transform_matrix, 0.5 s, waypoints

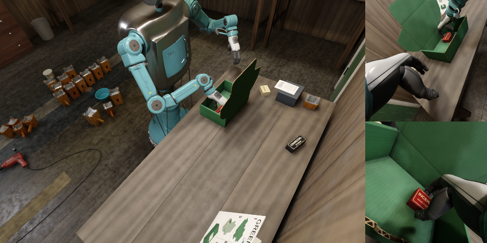R 488 -52 825, 11 -1 -99, 99 -4 11, 49, tips 14 11 124, 21 75 125, 4 75 125. L 366 262 933, -1 -10 -100, -85 52 -5, 63, tips 15 -8 125, 21 -86 126, 4 -85 126. Base. Camera 876 -799 1804, -43 45 -79, 79 60 -9
right matrix: 0.042 0.993 0.111 0.488 0.999 -0.041 -0.011 -0.052 -0.006 0.111 -0.994 0.825; gripper: 0.049; thumb: 0.014 0.011 0.124; index: 0.021 0.075 0.125; middle: 0.004 0.075 0.125
left matrix: -0.524 -0.852 -0.006 0.366 -0.847 0.522 -0.099 0.262 0.087 -0.047 -0.995 0.933; gripper: 0.063; thumb: 0.015 -0.008 0.125; index: 0.021 -0.086 0.126; middle: 0.004 -0.085 0.126
base: 0.000 0.000 0.000

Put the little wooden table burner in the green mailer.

right gripper: 0.060; thumb: 0.015 0.009 0.124; index: 0.021 0.084 0.125; middle: 0.004 0.084 0.125
